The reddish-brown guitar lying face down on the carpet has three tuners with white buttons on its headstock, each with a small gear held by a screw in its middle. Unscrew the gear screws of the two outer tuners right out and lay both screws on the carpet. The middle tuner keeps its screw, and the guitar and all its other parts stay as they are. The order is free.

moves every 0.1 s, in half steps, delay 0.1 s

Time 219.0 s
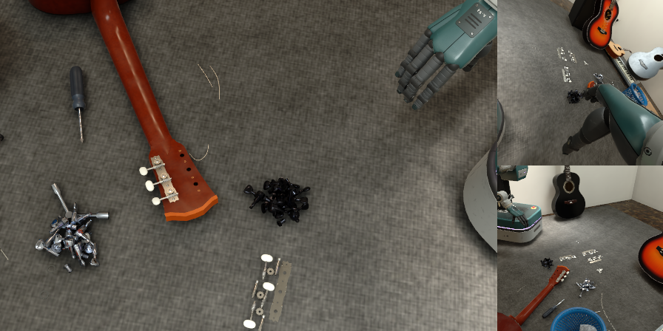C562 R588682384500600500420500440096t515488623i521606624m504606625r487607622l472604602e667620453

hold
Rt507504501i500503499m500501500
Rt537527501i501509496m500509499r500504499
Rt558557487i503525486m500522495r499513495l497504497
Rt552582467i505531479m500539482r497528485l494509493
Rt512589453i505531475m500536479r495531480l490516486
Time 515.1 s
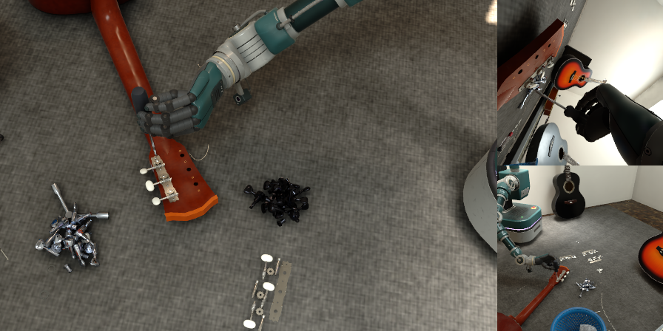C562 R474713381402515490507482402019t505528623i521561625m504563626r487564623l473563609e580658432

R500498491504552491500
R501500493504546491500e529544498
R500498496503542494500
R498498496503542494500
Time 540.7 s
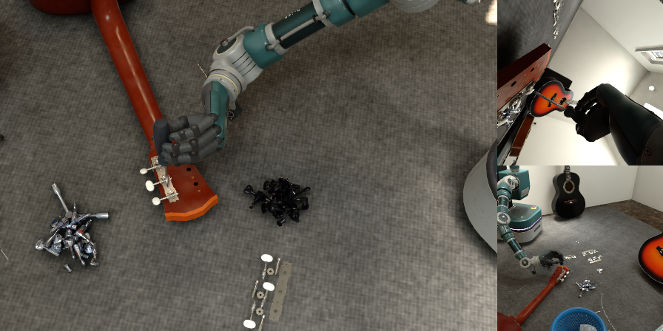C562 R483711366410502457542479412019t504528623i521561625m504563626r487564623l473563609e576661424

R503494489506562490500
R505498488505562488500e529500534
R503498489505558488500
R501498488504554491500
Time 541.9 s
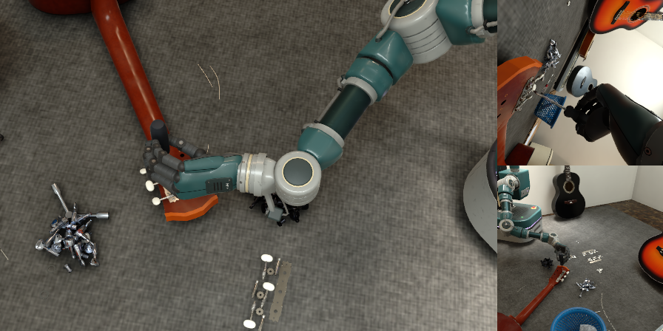C562 R481711365443521580418494443019t504529623i521561625m504563626r487564623l473563609e580682402

R492496493506572490500
R493494495506564490500
R494496494505552493500t504522494
R496498497504538495500
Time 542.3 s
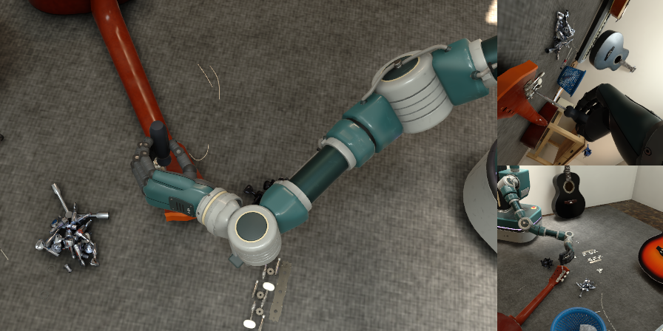C562 R480712364486520597401503485019t504529623i521561625m504563626r487564623l473563609e574679371

R499498498504522498500
hold
hold
hold
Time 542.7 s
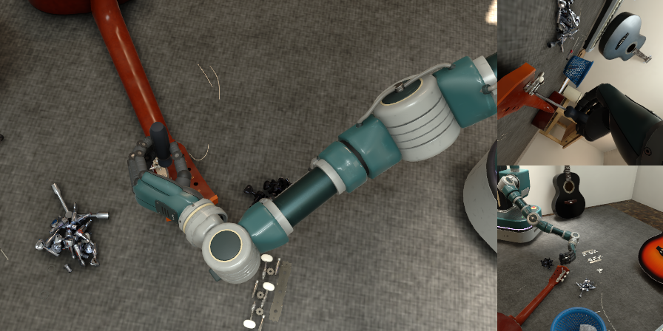C562 R481712364496519598400505495019t504528623i521561625m504563626r487564623l473563609e572674362

hold
R499496498
R496498497
hold
R499500498
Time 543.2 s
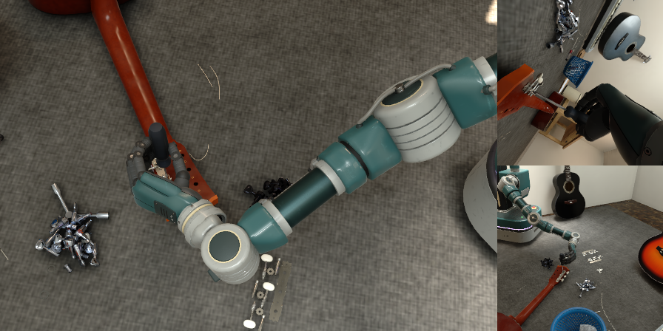C562 R480712364495519598400505495019t504528623i521561625m504563626r487564623l473563609e572673361

hold
R502500499
R503500501
R503502501
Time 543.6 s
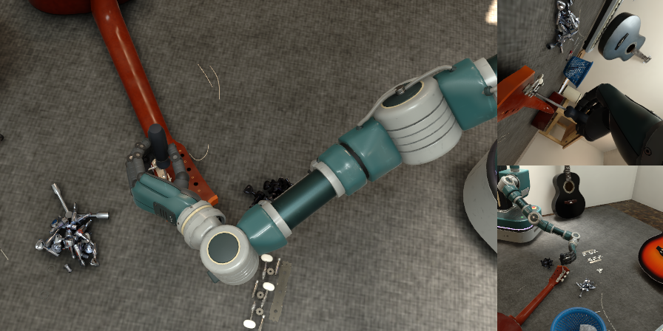C562 R480712363495519598400505494019t504528623i521561625m504563626r487564623l473563609e572673360

R500502500
R502504499499500503500
hold
hold
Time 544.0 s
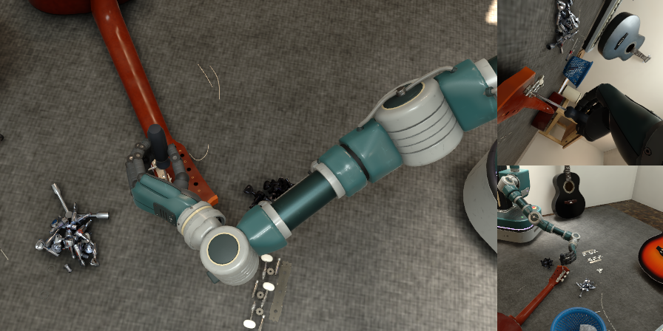C562 R480713363495519598400503495018t503529623i521561625m504563626r487564623l473563609e572673359

hold
R502502499500496500500
R504502500498492501500
R505504502498486501500
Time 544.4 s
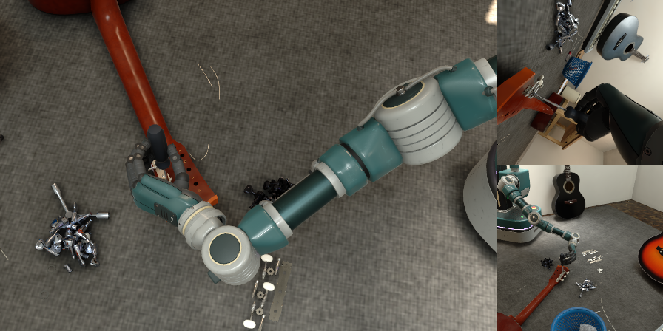C562 R480713363492520598400503492018t503529623i521561625m504563626r487564623l473563609e572675362

R507504501497478504500
R509504500497468504500e519538592
R512504501497458506500t507522494i500489496
R514504504495450507500
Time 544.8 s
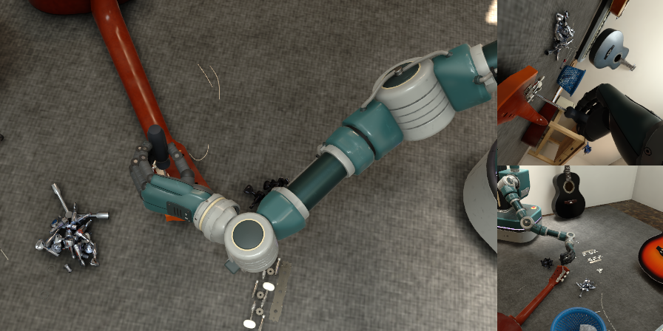C562 R480713363471521593404499470018t502529623i521561625m504563626r487565623l473563609e576682380

R514504506496442509500
R514506506496438509500
R514506506496436509500
R514506509494436510500
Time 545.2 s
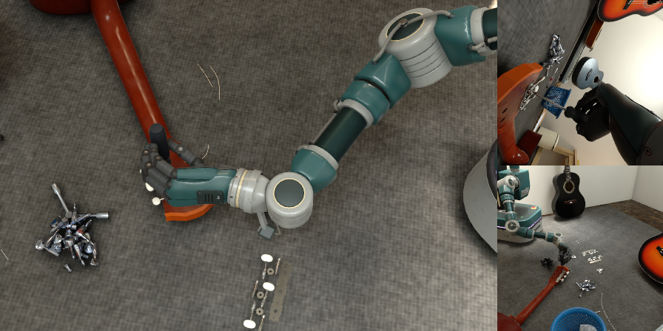C562 R481712363434520572426491434018t503529623i521560625m504563626r487565623l473563609e582682407

R514506509494438510500
R512506510496438509500
R510504511496436509500
R509504513496438509500t508522494e506450558
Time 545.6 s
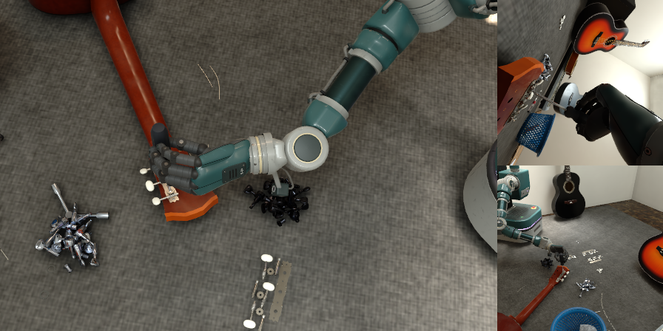C562 R482712364408515536462483409018t503529623i522561625m504563626r487564623l473563609e585672426

R508506511496442509500e496452540
R506506511497444508500e487456523
R504506512497444508500e479462507
R504506512496442509500e472470490
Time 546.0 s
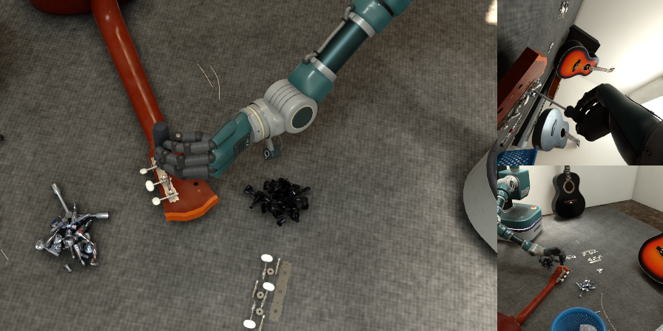C562 R483712365400509497501480402019t504528623i522561625m504563626r487564623l473563609e583663431

R504504512496440509500
R504506512497440508500
R502506508499446507500
R501506506498456505500
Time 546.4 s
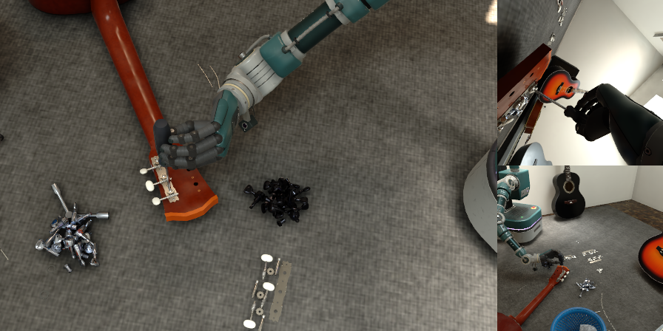C562 R483713366409501458541478411019t505528623i522561625m504563626r487564623l473563609e577663424

R502504504499468503500
R503504501501480502500
hold
hold
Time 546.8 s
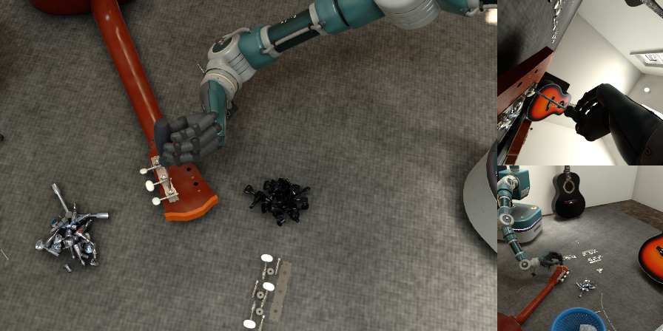C562 R483713366417499444554479419019t505528623i522561625m504563626r487564623l473563609e573667414

hold
R503496501
R503490501
R503488501502514499500t505522493
R502488495503532496500
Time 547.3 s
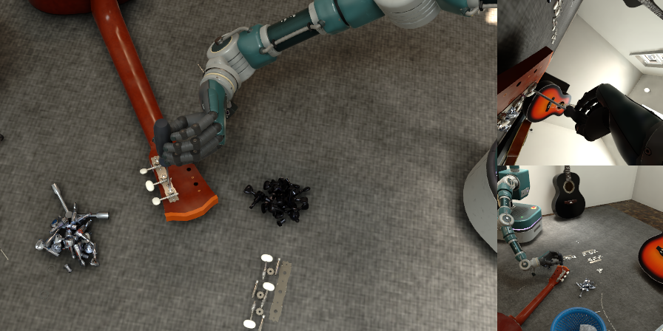C562 R483712366416500445554479418019t505528623i522561625m504563626r487564623l473563609e574664418

R503490492503548494500
R503492489504560491500
R505496488505562488500e532494544
R504498486505558488500
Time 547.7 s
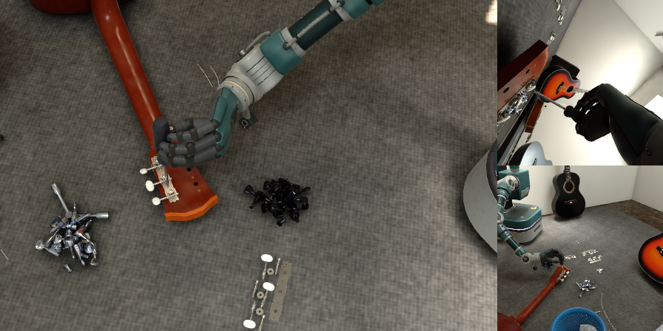C562 R483711365402506479520479404019t505529623i522561625m504563626r487564623l473563609e581660432

R501498488506554490500
R501498488504552491500
R501498488504552491500e516552474
R499498489504554491500
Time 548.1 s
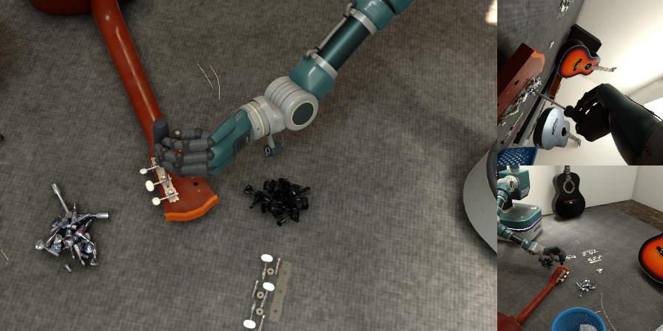C562 R482711364402513517481482403019t505529623i522561625m504563626r487564623l473563609e586669430

R494496489506558490500
R493498488507568487500
R489498488507580487500
R489498488509584486500
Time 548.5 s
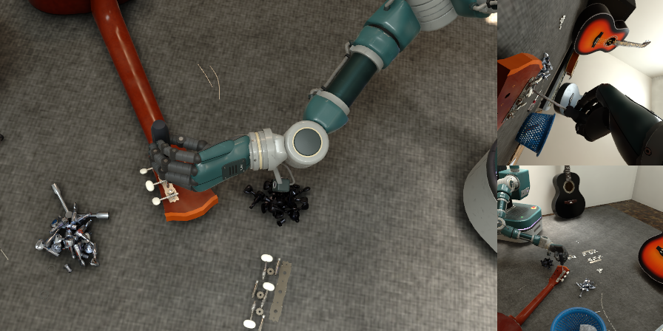C562 R482711364420519558440488421019t505529623i522561625m504563626r487564623l473563609e584680413

R489498488508584485500
R488496490507576487500
R489496492506566490500
R491494496505558493500
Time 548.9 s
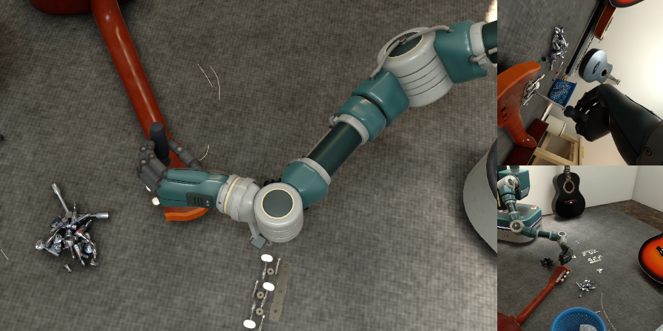C562 R480712364466521592406500465019t505529623i522561625m504563626r487564623l473563609e577683381

R494496497503546494500
R496496497504532495500t504522493i499488495m500493497r501497499
R499496498502516499500
R499496498501506502500
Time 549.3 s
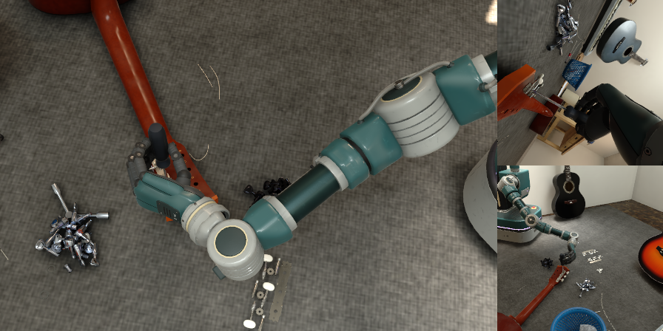C562 R480712364495520598400505494018t504528623i522560625m504563626r488564623l473563609e572674361

hold
hold
hold
R499496503
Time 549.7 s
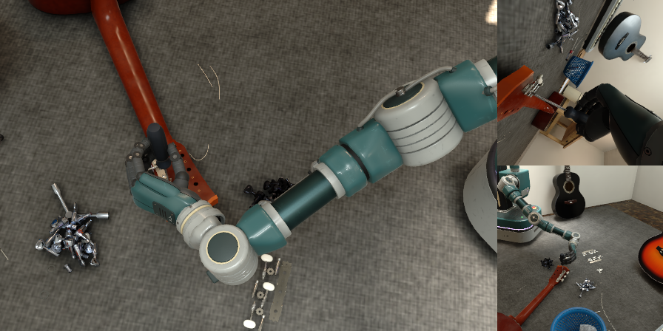C562 R480712363496519598400504495018t503528623i522560625m504563626r488564623l473563609e572673359

R497496506
hold
hold
hold
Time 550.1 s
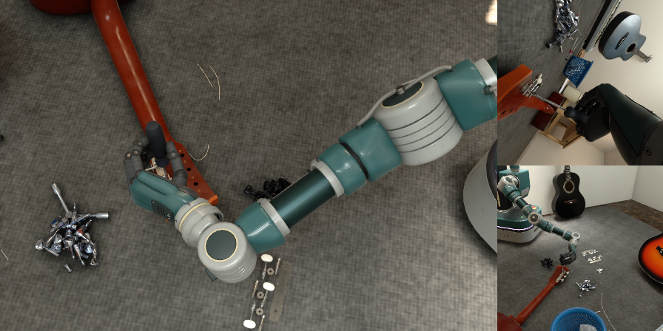C562 R479712364496519598400504495018t503528623i522560625m504563626r488564623l473563609e572673360

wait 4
R502500499
R502502499
R502504499t507522494r500497499
R502504499
hold
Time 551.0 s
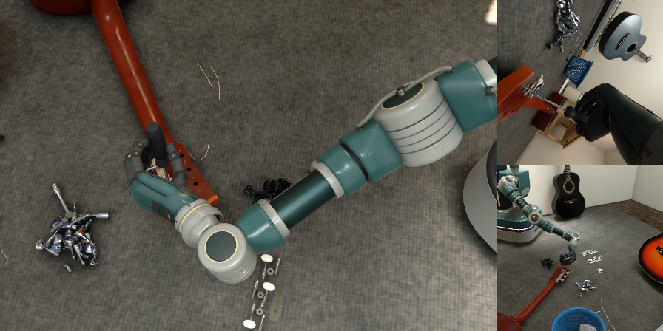C562 R479713364496519598400504495018t503528623i522560625m504563626r488565623l473563609e572672358

R502504499
hold
hold
R502504499498500501500
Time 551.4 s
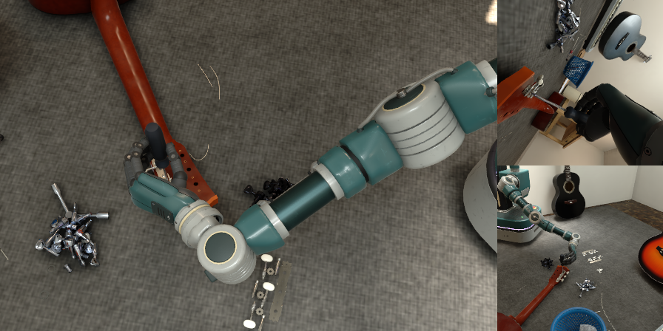C562 R479713364496519598400504495018t503528623i522560624m504563626r488565623l473563609e572672358

hold
R504502500500500500500
hold
hold
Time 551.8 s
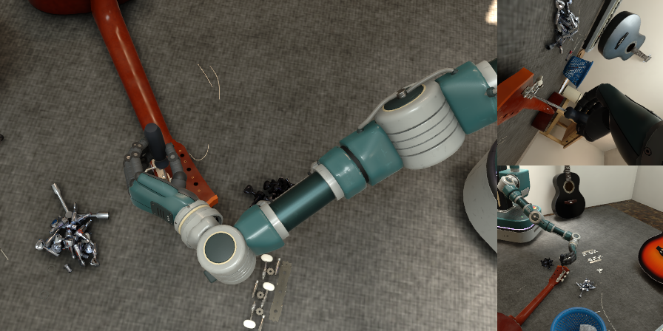C562 R479713364496519598400504495018t503528623i522560624m504563626r488565623l473563609e572672358

hold
R502504499498496501500t509523494
R503504501498492501500
R504504500498484501500
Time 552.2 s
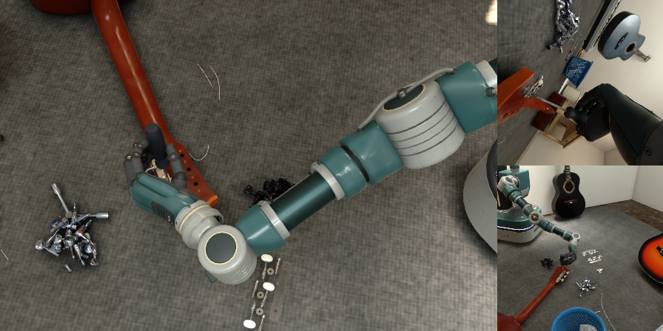C562 R479713364494520598400503493018t503528623i522560624m504563626r488565623l473563609e572674361

R508504498497478504500
R509504500497468506500e523544592
R512504501497458506500e526540609
R514506501497448506500e530532625
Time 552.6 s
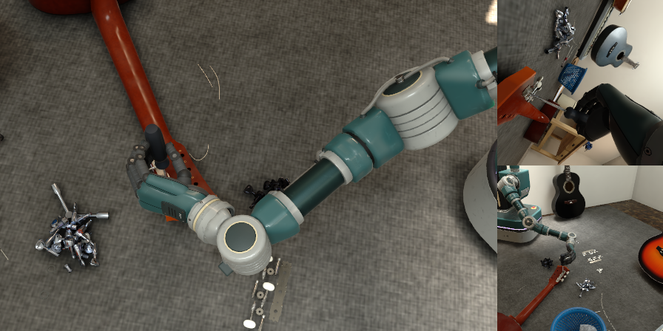C562 R479713364475521595403499475018t503528623i522560624m504563626r488565623l473563609e577683379

R514504501496442509500
R515504503494438510500
R515506503494438510500
R514506506496436509500t510523494i499490497
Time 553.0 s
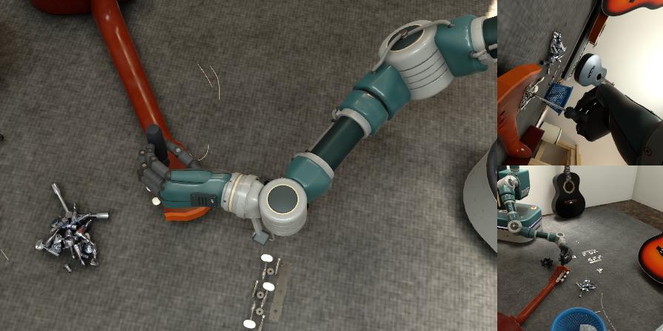C562 R480712363438520576422492438018t503528623i522560624m504563626r488565623l473563609e583683405

R514504506497436511500
R514504509495436512500
R511504508494438510500
R511504508496440509500
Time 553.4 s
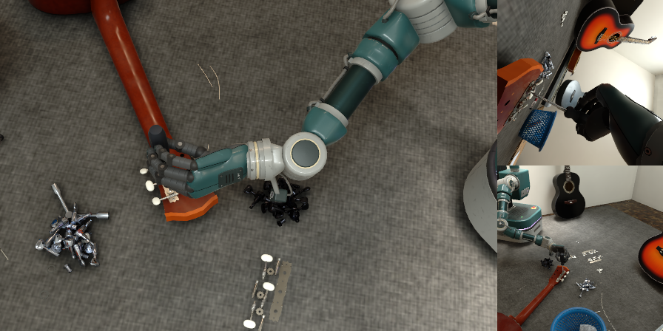C562 R482712363410515541457484411018t503529623i522560625m504563626r488565623l473563609e586674425

R509504509496444509500
R507504510495446507500
R506504511497446506500
R506504511497442508500
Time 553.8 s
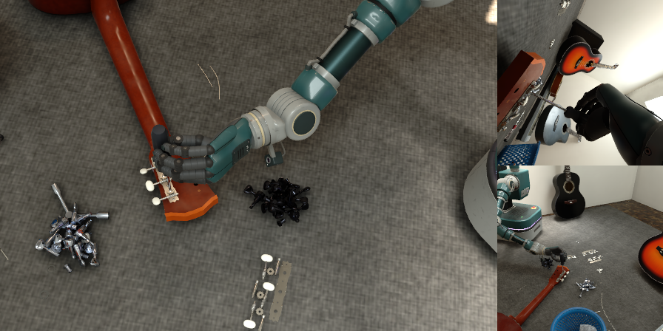C562 R483712363401510503495480402018t504529623i522560625m504563626r488565623l473563609e584665431

R506504511496438509500
R506504511496438509500
R505504509497446508500
R504504507498456505500
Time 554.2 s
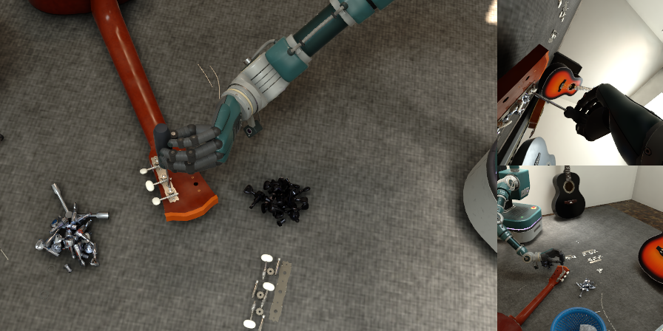C562 R483712364407502462536478409018t504529623i522560625m504563626r488565623l473563609e577663424

R503502505499468503500
R503502501499478503500
R504502498
R504502498500496500500t510523493i499489496r499498500
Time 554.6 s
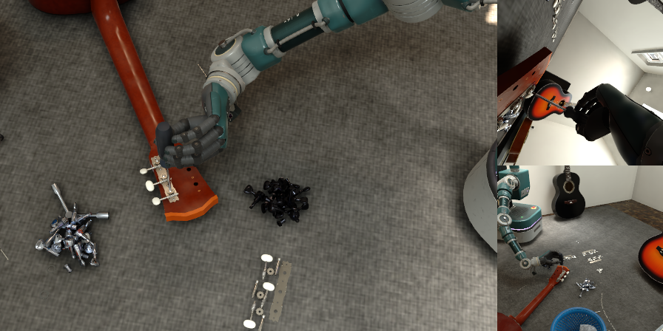C562 R484713365417499444554479419018t504529623i522560625m504563626r488565623l473563609e574667415

hold
hold
R503496501502500499500r500496499
R503488501502502499500
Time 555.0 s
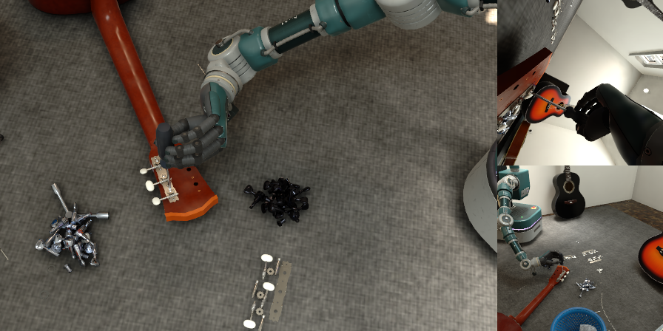C562 R484713365417499444555479419018t504529623i521560625m504563626r487565623l473563609e574666416

R502486499502516499500
R500488496503532496500e521470561
R500492491503548492500t506523493i499487495e527470565
R499494489504560491500
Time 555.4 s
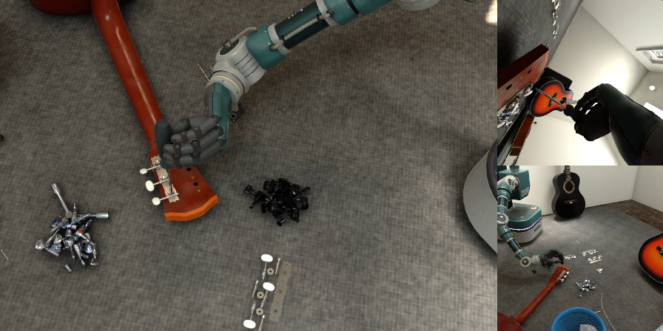C562 R483711364410502457541479411019t507529624i522562625m504563626r487563623l473563609e578660427

R502498487506562490500
R502498490506558490500t505523493
R500498491504552491500
R499498489504550491500e528556485
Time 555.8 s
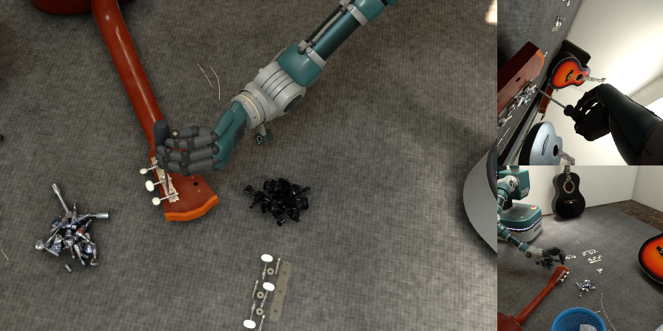C562 R482710364400510499500481402019t507529623i522562625m504563626r487563623l473563609e585665432

R497498490504552491500t504523493r501498500e519556472
R495498491504552491500
R494500492504554491500
R491498491506564490500
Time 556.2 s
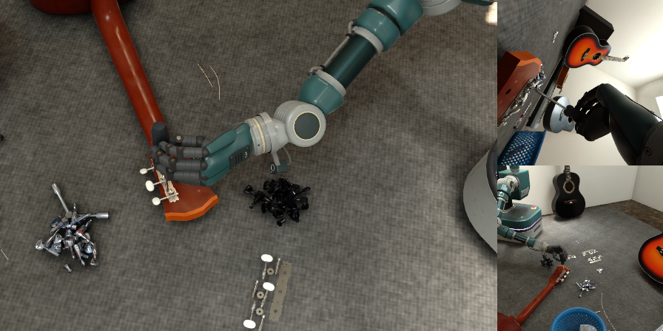C562 R482711363407516534464484408019t505529623i522561625m504563626r487564623l473563609e587676424

R488498490507578487500
R486498491508584485500
R487498493508584485500
R488498495507576487500
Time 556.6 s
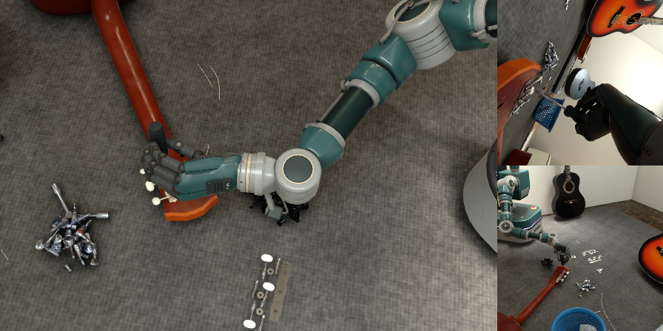C562 R480711364440521577421494440019t505529623i522561625m504563626r487564623l473563609e582686397

R490496494506566490500
R490496498507560492500t504522493r500496499
R493496499505550493500
R496498500504538495500
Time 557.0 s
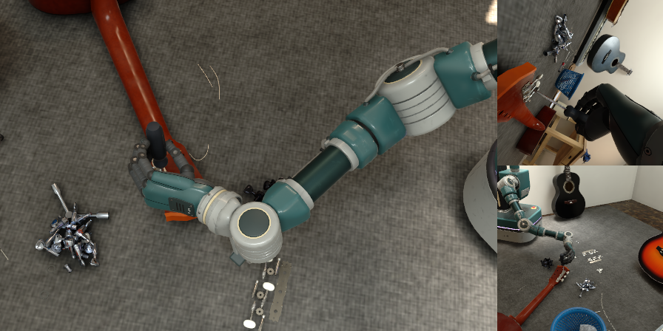C562 R479712364486520597401504485019t505529623i522561625m504563626r487564623l473563609e574679368

R500496500502520499500
hold
hold
hold
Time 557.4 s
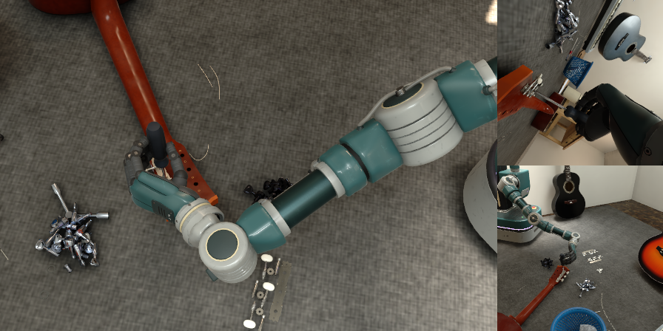C562 R479712364495520598400505494019t505529623i522561625m504563626r487564623l473563609e572674360

hold
R504496500
R507496501
R508496503500502500500
hold
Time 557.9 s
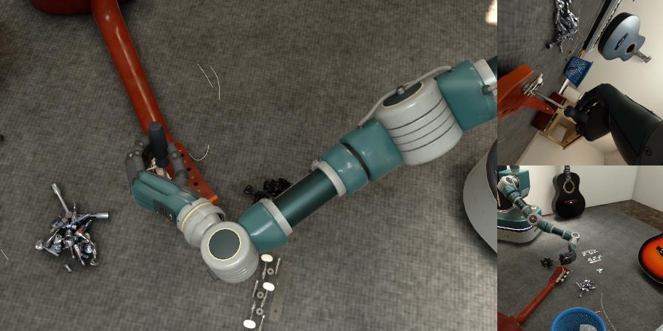C562 R480712364495520598400504494019t505529623i522561625m504563626r487564623l473563609e573675361

hold
hold
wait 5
R499498498
hold
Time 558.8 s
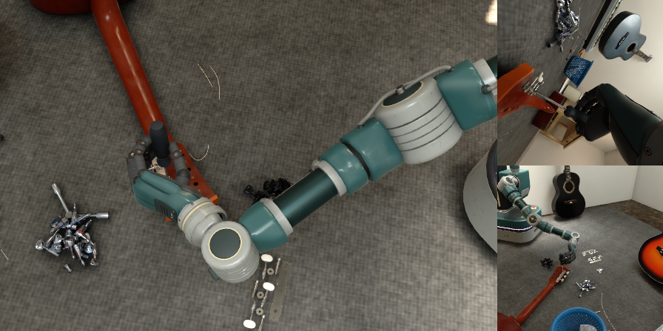C562 R480712364496520598400505495019t505529623i522561625m504563626r487564623l473563609e573675361

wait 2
R502498499
hold
R502500499
R502502499
R502504499
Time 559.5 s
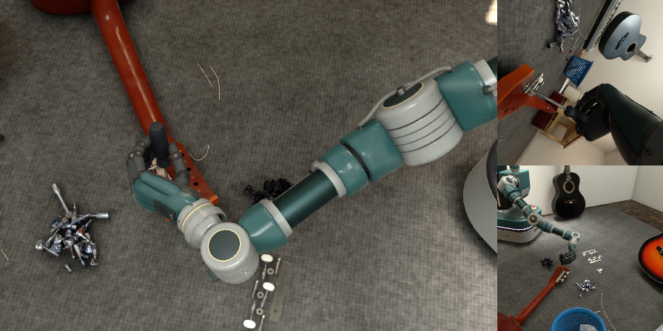C562 R480712364496520598400505495019t505529623i522561625m504563626r487564623l473563609e573674360

R502502499
R502504499501500502500
R502506499
Rt504522493m501493498r501495499
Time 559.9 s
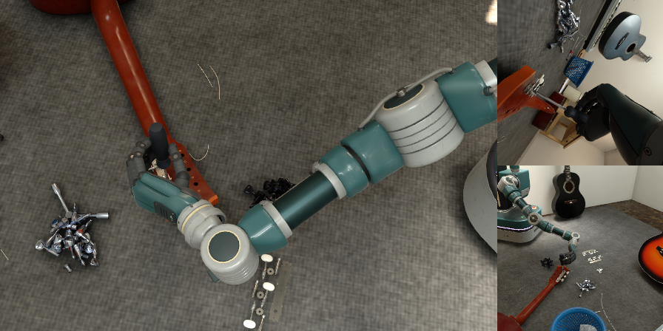C562 R480713364496519598400504495018t503529623i521561625m504563626r487564624l473563609e573674359

hold
hold
R504504500498496501500r501494498
R504504500498492501500
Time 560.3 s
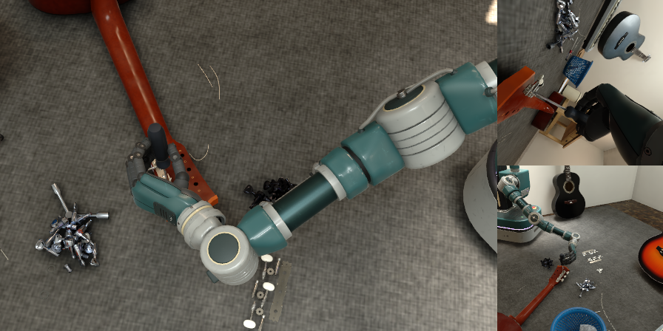C562 R480713364494520598400503493018t503529623i521561625m504564626r488565624l473563609e573674360

R507506501498486501500
R507506501498478501500
R510506502497468504500t506522494r500494498e525544591
R511506503497458506500
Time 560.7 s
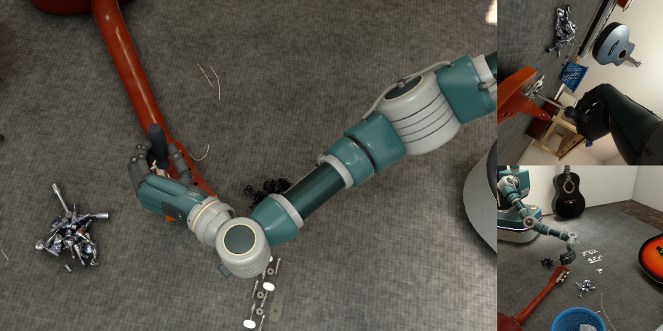C562 R480712363479520596402500479018t503529623i521561625m504564626r487565624l473563609e576682373

R514506504495448507500
R514506506496442509500
R514506506496438509500
R515506508496438509500
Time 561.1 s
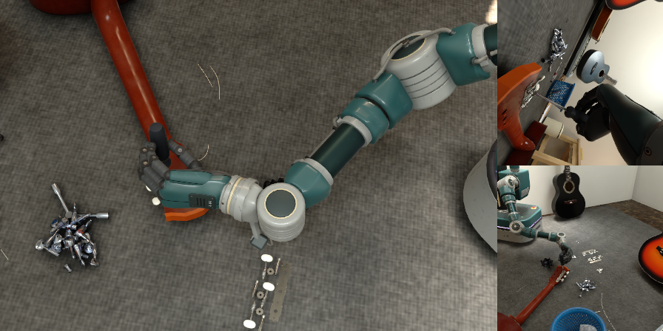C562 R481712364442520579418493443018t503529623i521560625m504563626r487564623l473563609e583686399

R514506509496438509500
R512506510496436509500
R510506511494436510500t507522493i499489496
R510506511494436510500
